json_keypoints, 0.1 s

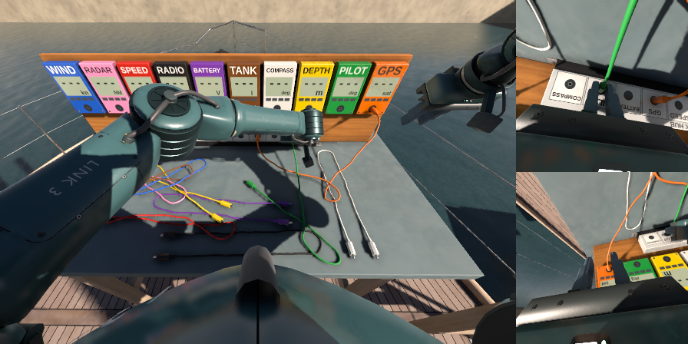R 503 -369 212, 50 0 -86, -1 100 0, 31. L 636 -119 58, 71 0 -70, 1 100 0, 13. Base. Head 0 46. Camera 109 0 441, 70 0 -72, 0 -100 0
{"right": {"points": [442.4, -368.8, 316.0, 502.9, -394.3, 212.4, 502.5, -343.3, 212.1]}, "left": {"points": [550.5, -118.4, 142.8, 635.9, -102.2, 58.5, 635.7, -135.0, 58.3]}, "base": [0.0, 0.0, 0.000], "head": [0.000, 0.801]}

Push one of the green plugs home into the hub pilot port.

{"right": {"points": [443.0, -369.0, 315.6, 503.4, -394.4, 211.9, 503.0, -343.4, 211.7]}, "left": {"points": [557.4, -117.5, 143.2, 643.3, -107.6, 59.4, 643.2, -127.6, 59.3]}}
